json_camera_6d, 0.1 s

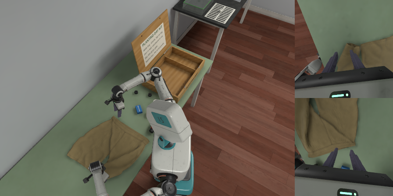R -223 110 1674, -10 60 79, -50 -72 48, 50. L -300 527 1475, -4 53 85, -80 -53 29, 50. Base. Camera 1621, 0 -58 -81
{"right": {"position": [-0.223, 0.110, 1.674], "rotation": [-0.860, 0.350, -0.372, -0.501, -0.720, 0.481], "gripper": 0.050}, "left": {"position": [-0.300, 0.527, 1.475], "rotation": [-0.603, 0.662, -0.445, -0.796, -0.529, 0.294], "gripper": 0.050}, "base": [0.000, 0.000, 0.000]}

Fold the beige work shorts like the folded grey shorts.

{"right": {"position": [-0.223, 0.110, 1.675], "rotation": [-0.860, 0.350, -0.372, -0.500, -0.720, 0.481], "gripper": 0.050}, "left": {"position": [-0.303, 0.540, 1.475], "rotation": [-0.679, 0.625, -0.385, -0.730, -0.633, 0.258], "gripper": 0.043}, "base": [0.000, 0.000, 0.000]}
